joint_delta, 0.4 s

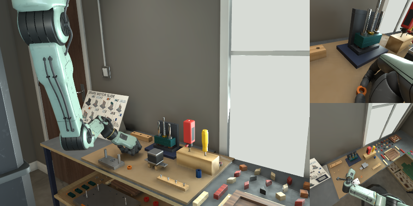R joints -45 12 73 -42 -74 114, 559 284 13, 30 22 -93, 60 -80 0, 6, tips 23 37 128, 24 72 131, 8 53 78, -13 50 70. Torso joints 764. Base. Camera -233 -786 641, 66 71 -26, 72 -69 -6

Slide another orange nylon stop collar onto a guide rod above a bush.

R556486607523457404498t500501500i501497499m500500502r500500501 B500500500
